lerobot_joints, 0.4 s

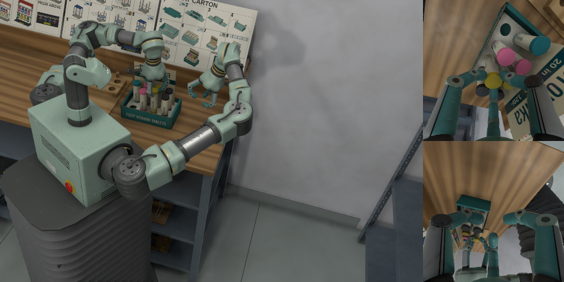R joints 103 16 -87 70 -99 111 7, 535 -7 190, -17 30 -94, -96 -26 9, 37, tips 0 -27 132, 23 13 133, -23 13 133. L joints 99 38 -79 114 -134 132 117, 465 178 158, 13 8 -99, 0 100 8, 27, tips 0 21 146, 19 -11 146, -19 -11 146. Torso joints 315. Base. Camera -488 -899 1232, 58 46 -68, 69 -72 11
{"right_j1.pos": 102.9, "right_j2.pos": 15.7, "right_j3.pos": -86.9, "right_j4.pos": 70.3, "right_j5.pos": -98.7, "right_j6.pos": 110.7, "right_j7.pos": 7.1, "right_grip.pos": 26, "right_thumb_x.pos": 0.0, "right_thumb_y.pos": -27.0, "right_thumb_z.pos": 132.5, "right_index_x.pos": 23.0, "right_index_y.pos": 13.2, "right_index_z.pos": 132.8, "right_middle_x.pos": -23.3, "right_middle_y.pos": 13.0, "right_middle_z.pos": 132.6, "left_j1.pos": 98.6, "left_j2.pos": 37.9, "left_j3.pos": -79.2, "left_j4.pos": 113.6, "left_j5.pos": -134.0, "left_j6.pos": 131.8, "left_j7.pos": 117.3, "left_grip.pos": 19, "left_thumb_x.pos": 0.0, "left_thumb_y.pos": 21.0, "left_thumb_z.pos": 145.7, "left_index_x.pos": 18.9, "left_index_y.pos": -11.0, "left_index_z.pos": 145.8, "left_middle_x.pos": -18.5, "left_middle_y.pos": -10.5, "left_middle_z.pos": 145.9, "t1.pos": 315.5, "forward.pos": 0.0, "left.pos": 0.0, "turn_left.pos": 0.0}

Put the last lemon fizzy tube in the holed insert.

{"right_j1.pos": 102.9, "right_j2.pos": 15.7, "right_j3.pos": -86.9, "right_j4.pos": 70.4, "right_j5.pos": -98.7, "right_j6.pos": 110.7, "right_j7.pos": 7.2, "right_grip.pos": 27, "right_thumb_x.pos": 0.0, "right_thumb_y.pos": -26.7, "right_thumb_z.pos": 133.1, "right_index_x.pos": 22.8, "right_index_y.pos": 13.0, "right_index_z.pos": 132.7, "right_middle_x.pos": -24.1, "right_middle_y.pos": 13.2, "right_middle_z.pos": 133.3, "left_j1.pos": 96.5, "left_j2.pos": 38.2, "left_j3.pos": -79.4, "left_j4.pos": 114.5, "left_j5.pos": -135.1, "left_j6.pos": 130.5, "left_j7.pos": 118.4, "left_grip.pos": 9, "left_thumb_x.pos": 0.0, "left_thumb_y.pos": 8.2, "left_thumb_z.pos": 140.1, "left_index_x.pos": 2.8, "left_index_y.pos": -2.2, "left_index_z.pos": 137.4, "left_middle_x.pos": -3.1, "left_middle_y.pos": -1.6, "left_middle_z.pos": 137.9, "t1.pos": 315.5, "forward.pos": 0.0, "left.pos": 0.0, "turn_left.pos": 0.0}
